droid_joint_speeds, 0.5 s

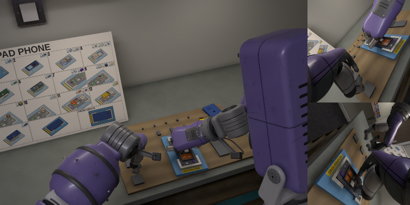R joints 141 31 -96 129 55 -59 22, 484 44 34, 54 -10 -84, 20 98 1, 0, tips 17 35 106, 19 55 108, 6 44 68, -10 41 60. L joints 144 73 -92 131 86 -63 28, 466 183 44, 0 0 -100, -83 55 0, 6, tips 17 -32 107, 18 -62 108, 6 -44 74, -10 -40 66. Torso joints 239. Base. Camera -103 397 761, 71 -32 -63, -41 -91 0

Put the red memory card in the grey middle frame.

[-0.01, -0.01, 0.00, 0.00, -0.01, -0.01, 0.01, 1.00, 0.000, 0.000, 0.000, 0.000, 0.000, 0.000, 0.000, 0.000, 0.000, 0.000, 0.000, 0.000, 0.00, 0.00, 0.00, 0.00, 0.00, 0.00, 0.00, 0.94, 0.000, 0.000, 0.000, 0.000, 0.000, 0.000, 0.000, 0.000, 0.000, 0.000, 0.000, 0.000, 0.000, 0.000, 0.000, 0.000]
